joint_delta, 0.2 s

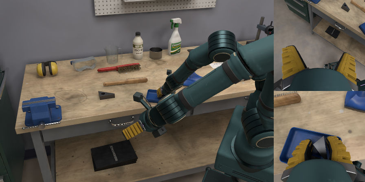R joints -60 69 -57 118 143 -9 111, 547 -148 26, 43 -49 -76, -76 -65 0, 38. L joints 28 -6 -7 131 43 26 86, 428 371 215, 64 -20 -74, -30 -95 0, 87. Torso joints 109. Camera 105 977 787, 41 -74 -53, -87 -48 1

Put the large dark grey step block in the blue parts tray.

R491463494507485484482499 L500500500500500500500500
